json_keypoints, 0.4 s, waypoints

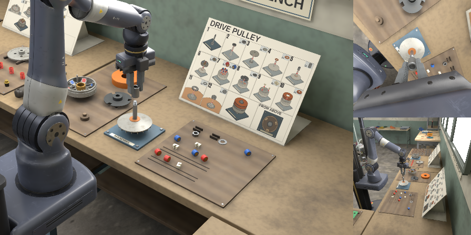R 415 -11 159, 0 0 -100, 97 -24 0, 23. Base. Camera -681 -969 1000, 68 49 -54, 61 -79 5
{"arm": {"points": [415.2, -11.2, 279.0, 394.1, -6.1, 159.0, 435.6, -16.2, 158.9]}, "base": [0.0, 0.0, 0.000]}

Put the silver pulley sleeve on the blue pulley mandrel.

{"arm": {"points": [414.5, -11.2, 271.0, 397.6, -7.1, 151.1, 430.6, -15.1, 151.0]}, "base": [0.0, -0.1, 0.000]}
